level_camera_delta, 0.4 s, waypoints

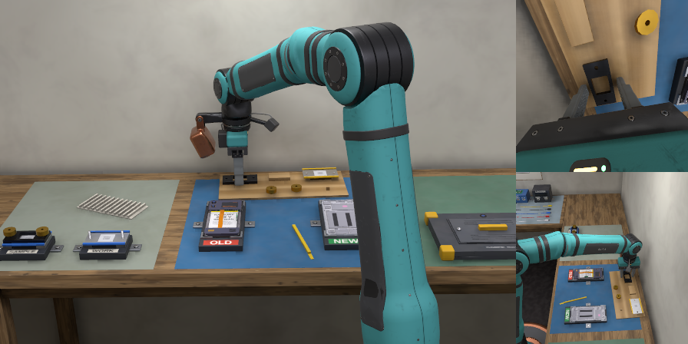R -61 674 1540, 1 100 0, 2 0 -100, 52. Camera 696, -1 40 92, 100 2 0

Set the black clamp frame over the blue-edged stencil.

R501501501500500500483
